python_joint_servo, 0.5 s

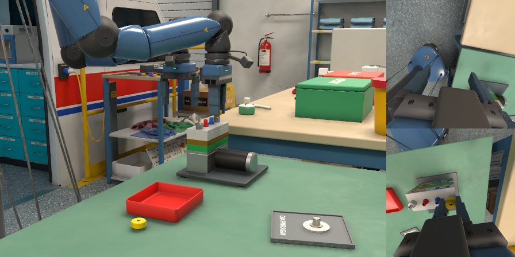R joints -25 24 78 0 -102 -126, 536 -7 159, 0 0 -100, 50 87 0, 26. L joints -2 2 107 0 -109 60, 444 200 152, 0 0 -100, 85 -53 0, 94. Torso joints 801. Base. Camera 386 -1166 347, 7 98 -20, 100 -7 0
right.servo_j([-0.429, 0.427, 1.360, 0.001, -1.788, -2.194])
right.gripper.move(0.026)
left.servo_j([-0.042, 0.042, 1.869, -0.001, -1.907, 1.053])
left.gripper.move(0.094)
torso.move(0.801)
base.move(0.000, 0.000, 0.000)

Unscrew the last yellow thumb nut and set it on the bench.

right.servo_j([-0.430, 0.424, 1.364, -0.001, -1.789, -2.921])
right.gripper.move(0.041)
